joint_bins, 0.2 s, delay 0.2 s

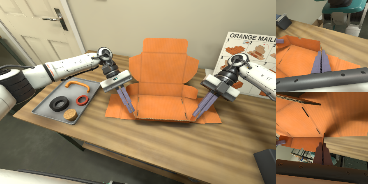R joints 68 36 -71 59 -66 109 -132, 435 -204 860, -57 47 -68, -45 -86 -21, 2. L joints 71 33 -81 72 -57 90 -114, 418 83 859, -52 -53 -68, -55 81 -21, 2. Torso joints 330. Base. Head 9 49. Camera 147 12 1297, 65 10 -75, 15 -99 0

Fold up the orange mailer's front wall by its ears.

128 128 128 128 128 128 128 84 128 128 128 128 128 128 128 84 128 128 128 128 128 128
